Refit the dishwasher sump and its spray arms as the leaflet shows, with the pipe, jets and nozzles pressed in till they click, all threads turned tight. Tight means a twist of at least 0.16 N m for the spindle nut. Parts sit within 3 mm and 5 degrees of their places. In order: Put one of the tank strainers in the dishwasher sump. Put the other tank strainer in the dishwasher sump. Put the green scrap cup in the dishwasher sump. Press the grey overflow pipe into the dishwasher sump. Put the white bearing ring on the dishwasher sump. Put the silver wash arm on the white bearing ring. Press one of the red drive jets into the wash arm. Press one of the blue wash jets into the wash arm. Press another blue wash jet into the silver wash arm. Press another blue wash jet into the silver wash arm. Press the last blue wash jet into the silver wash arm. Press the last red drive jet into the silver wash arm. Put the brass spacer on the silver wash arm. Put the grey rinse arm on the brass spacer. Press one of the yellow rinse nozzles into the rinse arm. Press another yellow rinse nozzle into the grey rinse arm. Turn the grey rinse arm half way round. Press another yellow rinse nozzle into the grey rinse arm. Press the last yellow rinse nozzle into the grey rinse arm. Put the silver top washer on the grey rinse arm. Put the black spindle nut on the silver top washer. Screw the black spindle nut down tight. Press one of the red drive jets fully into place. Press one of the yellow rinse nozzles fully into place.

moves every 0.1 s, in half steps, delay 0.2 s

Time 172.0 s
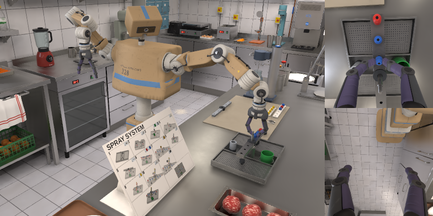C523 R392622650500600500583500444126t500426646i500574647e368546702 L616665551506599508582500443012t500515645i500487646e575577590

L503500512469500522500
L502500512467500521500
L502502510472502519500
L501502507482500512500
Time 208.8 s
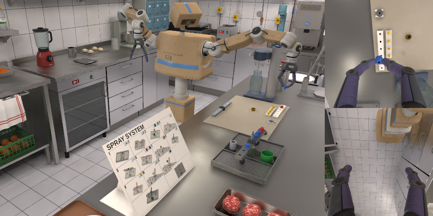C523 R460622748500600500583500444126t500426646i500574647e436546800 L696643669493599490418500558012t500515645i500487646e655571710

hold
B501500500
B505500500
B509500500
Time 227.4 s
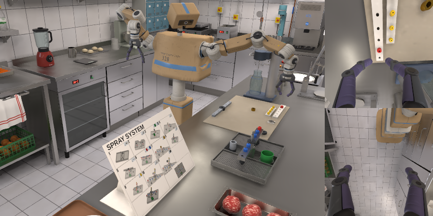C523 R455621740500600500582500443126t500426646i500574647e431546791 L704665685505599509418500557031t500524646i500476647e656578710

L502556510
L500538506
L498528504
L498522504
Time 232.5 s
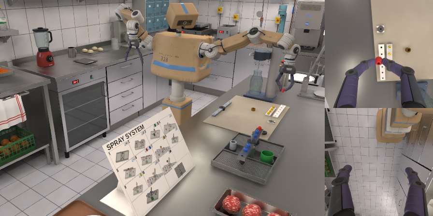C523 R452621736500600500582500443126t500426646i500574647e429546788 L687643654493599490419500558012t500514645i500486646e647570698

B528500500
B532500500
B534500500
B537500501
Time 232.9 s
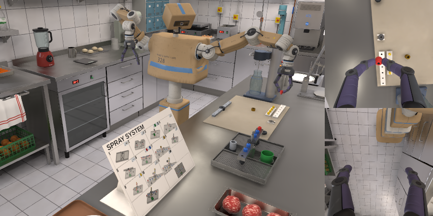C523 R446621727500600500582500443126t500426646i500574647e423546780 L680643645493599490419500558012t500514645i500486646e641570689

B540500501
B543500500
B545500500
B547500500
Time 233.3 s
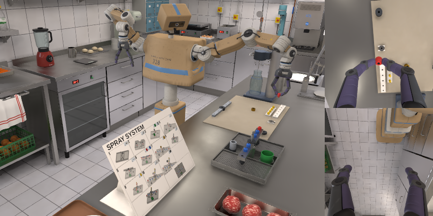C523 R437621714500600500582500443126t500426646i500574647e414546767 L672643633493599490419500558012t500514645i500486646e633570677

B550500500
B549500500
B552500500
B554500500
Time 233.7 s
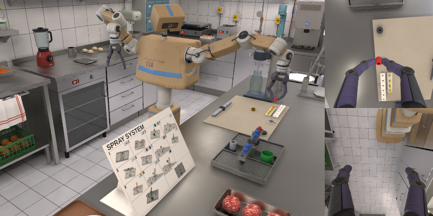C523 R425622697500600500582500443126t500426646i500574647e403546751 L660643616493599490419500558012t500514645i500486646e621570661

B555500500
B556500501
B556500501
B556500500
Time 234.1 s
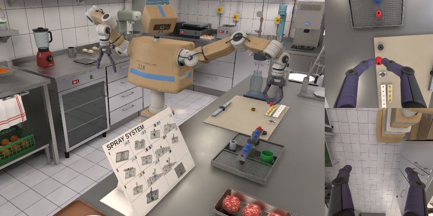C523 R412622678500600500582500443126t500426646i500574647e391546732 L647643597493599490419500558012t500514645i500486646e609570642

B556500500
B557500500
B556500500
B556500500
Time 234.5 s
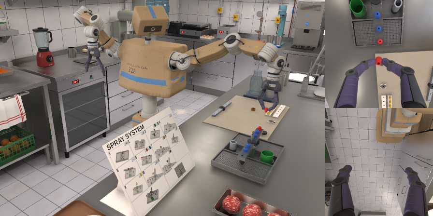C523 R399621659500600500583500444126t500426646i500574647e377546713 L634643578493599490419500558012t500514645i500486646e596570623

B554500500
B553500500
B551500501
B550500501
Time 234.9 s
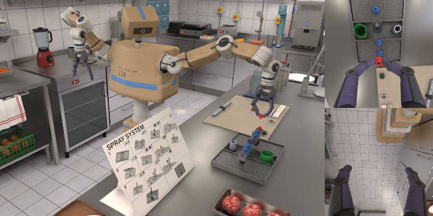C523 R386622639500600500583500444126t500426646i500574647e364546693 L621643559493599490419500558012t500514645i500486646e582570604

B547500500
B547500500
B544500500
B541500500
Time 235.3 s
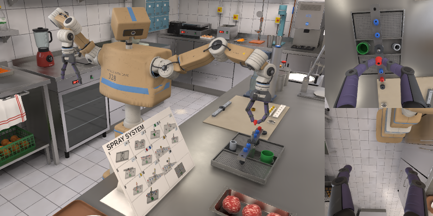C523 R374621623500600500583500444126t500426646i500574647e352546676 L609643542493599490418500558012t500514645i500486646e571570587

B538500500
B536500500
B533500500
B529500500
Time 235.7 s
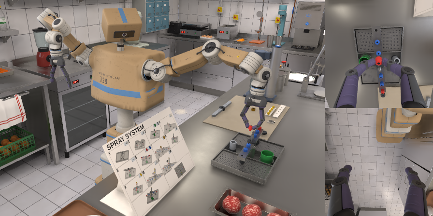C523 R365621608500600500583500444126t500426646i500574647e342546662 L600643528493599490418500558012t500514645i500486646e561570572

B527500500
B523500500
B520500501
B515500501
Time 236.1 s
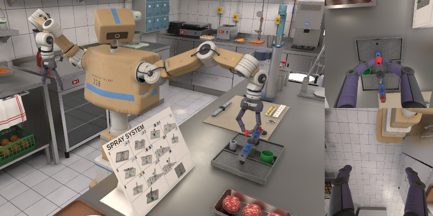C523 R358622598500600500583500444126t500426646i500574647e335546651 L593643518493599490418500558012t500514645i500486646e553570561

B512500500
B509500500
B505500500
hold
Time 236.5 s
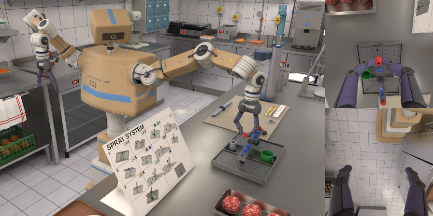C523 R354621593500600500583500444126t500426646i500574647e331546645 L590643513493599490418500558012t500514645i500486646e549570556

hold
L498516504
L495538502501500498500
L494560499502500496500
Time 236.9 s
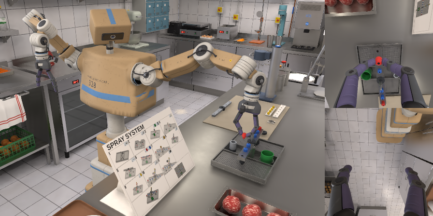C523 R354621593500600500583500444126t500426646i500574647e330546644 L589643512493599490418500558012t500514645i500486646e549570555

L492572499500500496500
L494562499500500496500
L495540502
L497518503
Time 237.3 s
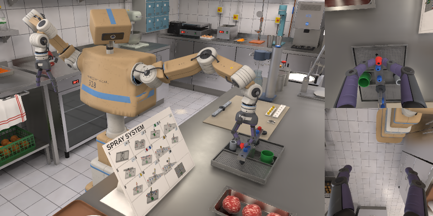C523 R354622592500600500583500444126t500426646i500574647e330546644 L588657512495599490418501558012t500514645i500486646e553576558

hold
hold
hold
hold
hold
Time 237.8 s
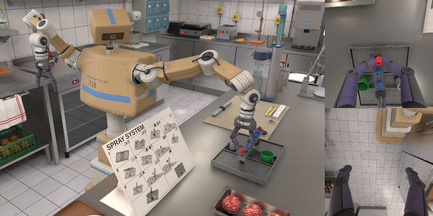C523 R354622592500600500583500444126t500426646i500574647e330546644 L588661512496599490418502558012t500514645i500486646e555579559

hold
hold
hold
L497498501
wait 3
L507504499501492498500t500475487i500534481
L511512496501488498500t500474486i500535480
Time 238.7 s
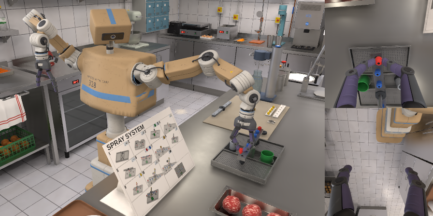C523 R354622592500600500583500444126t500426646i500574647e330546644 L588661511496599490418502558012t500514645i500486646e555579559

L508514497500490500500i500536479
L502510501
L499510502
L498512504
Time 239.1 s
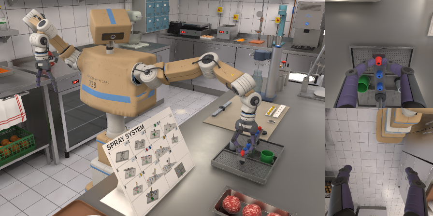C523 R354622592500600500583500444126t500426646i500574647e330546644 L589664510497599491415502552012t500514645i500485646e555582557

L499510502
L499506502
L500502504
L499502506
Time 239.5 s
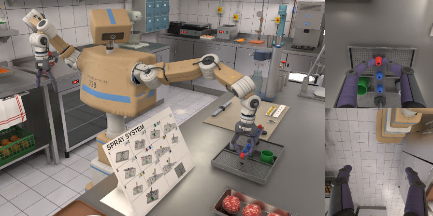C523 R354621592500600500583500444126t500426646i500574647e330546644 L589667510497599490415502552012t500514645i500485646e555583557

L501502507
hold
L503500508
L503500508503500499500
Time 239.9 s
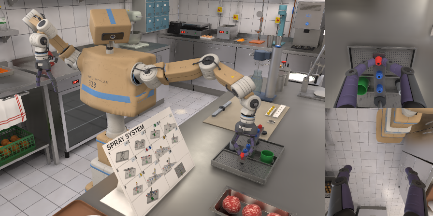C523 R354622592500600500583500444126t500426646i500574647e330546644 L590667511497599490415502552012t500513645i500485646e555583557

L501500503512500492500
L495500496524500484500
L493500495530500480500
L493500495530500480500e460506420
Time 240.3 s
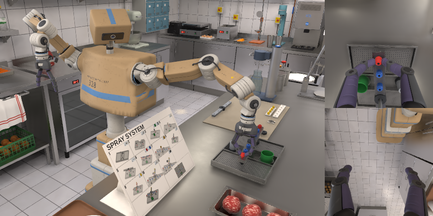C523 R354621593500600500583500444126t500426646i500574647e330546644 L590667511501600496415503552012t500513645i500485646e555583556

L493502497529500482500e455508422
L494502498527500483500e453514426
L496504500521500487500
L497506503
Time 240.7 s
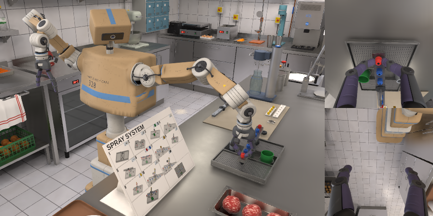C523 R354622592500600500583500444126t500426646i500574647e330546644 L589667509514598517415503553012t500513645i500485646e547584541

hold
hold
hold
L499502506
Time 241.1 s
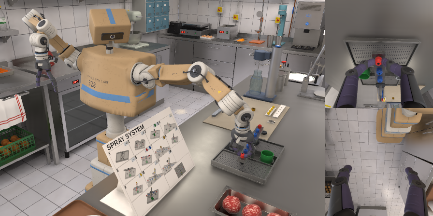C523 R354622592500600500583500444126t500426646i500574647e330546644 L589667509518596523415503553012t500513645i500485646e542586534

hold
hold
hold
L501502507494500504500
L501502507488500508500e519494526
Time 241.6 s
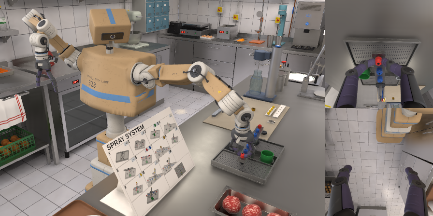C523 R354622592500600500583500444126t500426646i500574647e330546644 L589667509518596523415503553012t500513645i500485646e542586534

L501506507491500507500
L499508506
L499512506
L499514506e501502498
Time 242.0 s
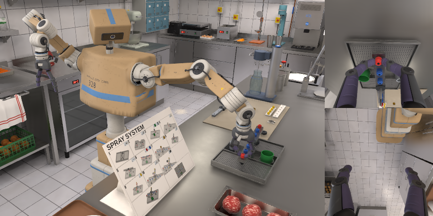C523 R354621593500600500583500444126t500426646i500574647e330546644 L589668509514597518415503553012t500513645i500485646e545585537

L499516506
L499516506
hold
Lt500476487i500537478
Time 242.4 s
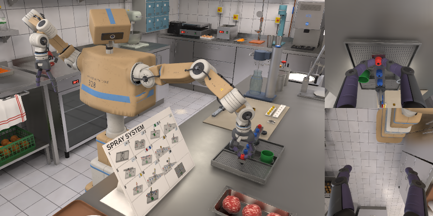C523 R354622592500600500583500444126t500426646i500574647e330545644 L589669509514597518415503553011t500513645i500485646e545584538

hold
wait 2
L497500507
L492490509498500499500
L491484511492500503500
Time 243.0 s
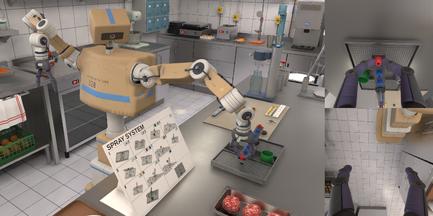C523 R354622592500600500583500444126t500426646i500574647e330546644 L589669509514597517415503553011t500513645i500485646e545584538

L490484513486500507500
L491488511489500506500
hold
hold
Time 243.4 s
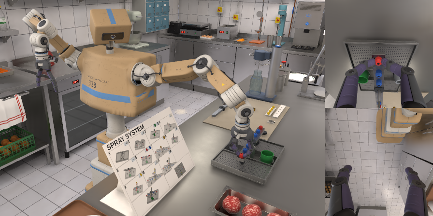C523 R354621592500600500583500444126t500426646i500574647e330546644 L588667510512598512415504553012t500513645i500485646e548580545

hold
hold
hold
hold
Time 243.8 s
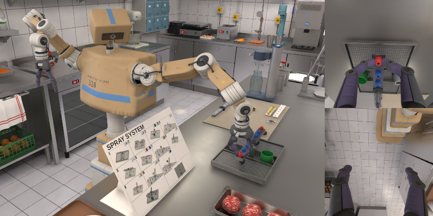C523 R354622592500600500583500444126t500426646i500574647e330546644 L587667511511599511415504553012t500513645i500485646e549580546

hold
Lt500481491i500529485
Lt500493497i500511496
Lt500501500i500499500
Lt500503500i500497500
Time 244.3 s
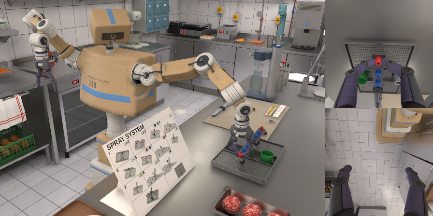C523 R354621592500600500583500444126t500426646i500574647e330546644 L587667511511599511415504553012t500513645i500485646e549579546

Lt500504500i500496500
Lt500512500i500489500
hold
Lt500508501i500491501
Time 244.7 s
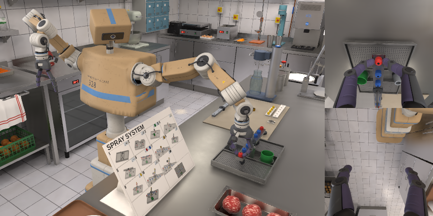C523 R354621592500600500583500444126t500426646i500574647e330546644 L587667511511599511415504553018t500517645i500482646e549579546

Li500497500
hold
Li500501500
hold
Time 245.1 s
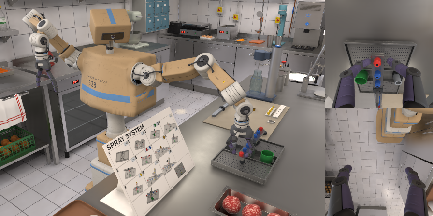C523 R354621592500600500583500444126t500426646i500574647e330546644 L587667511511599511415504553038t500528646i500473647e549579546

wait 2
L500492504
L500474504
L501454507497504501500
L509442524499524502500
L520442545499548502500
L527450559501566503500
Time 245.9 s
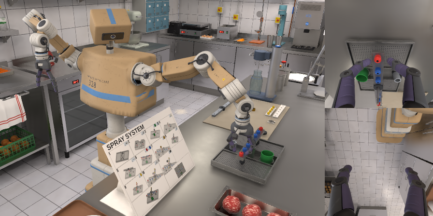C523 R354621592500600500583500444126t500426646i500574647e330546644 L587663511511599510416504554038t500528646i500473647e549577547

L530460563501572503500
L532464564502574501500
L530466563502572501500
L529468560503570499500
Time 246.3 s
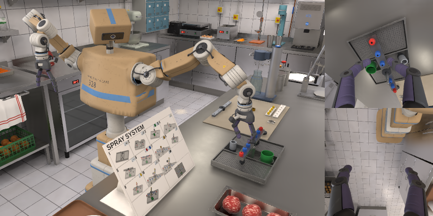C523 R354621593500600500583500444126t500426646i500574647e330546644 L593652521513599505446503584038t500528646i500473647e549567559

L527470555503562499500
L519478541503548499500
L512484527503532499500
L506490516501516498500
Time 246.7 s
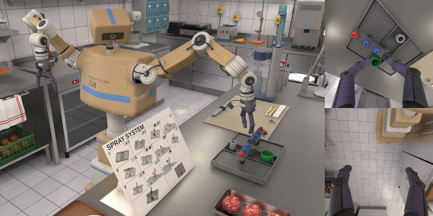C523 R354622592500600500583500444126t500426646i500574647e330546644 L599646533514599500493501600038t500528646i500473647e547560570

hold
hold
hold
B499500500
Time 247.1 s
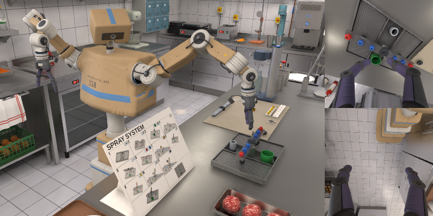C523 R354622592500600500583500444126t500426646i500574647e330546644 L601645536515599498508500600038t500528646i500473647e547559572

B494498500
B487496500
B480495500
B473493500
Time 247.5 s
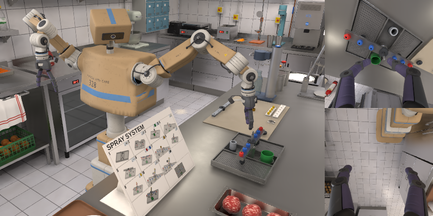C523 R354622593500600501583500444126t500426646i500574647e330546645 L601645537515599499508500600038t500528646i500473647e547559573

L500498504 B466491500
B459489500
B454488500
B448486500
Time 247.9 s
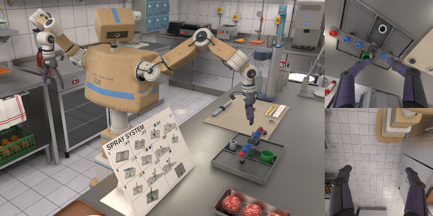C523 R359621606500600500583500444126t500426646i500574647e334546656 L606645550515599498508500600038t500528646i500473647e551559584

B444486500
B439484500
B435483500
B432482499
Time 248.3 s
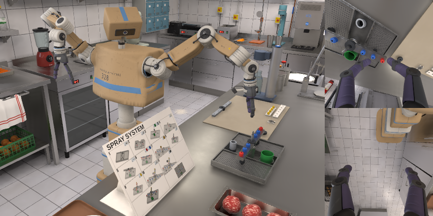C523 R366621628500600500583500444126t500426646i500574647e341546676 L613645572515599498508500600038t500528646i500473647e558559605

B430482499
B428481500
B428481500
B427481500
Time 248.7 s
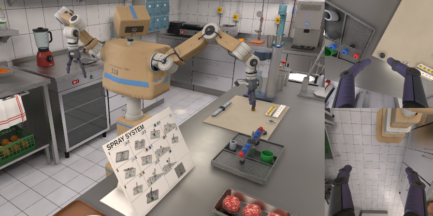C523 R376621656500600500583500444126t500426646i500574647e351546704 L623645600515599498508500600038t500528646i500473647e568559632

B428481500
B430481500
B431482500
B434483500
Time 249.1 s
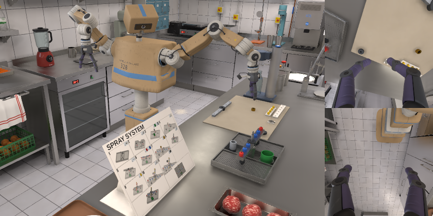C523 R387621686500600500583500444126t500426646i500574647e362546733 L634645629515599498508500600038t500528646i500473647e578559661

B440484500
B444485500
B447486500
B454488500
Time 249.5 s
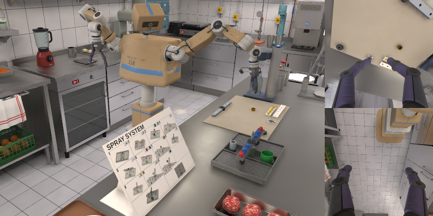C523 R397621712500600500583500444126t500426646i500574647e372546760 L643645656515599498508501600038t500528646i500473647e588559688

B460489500
B465491500
B471492500
B478494500
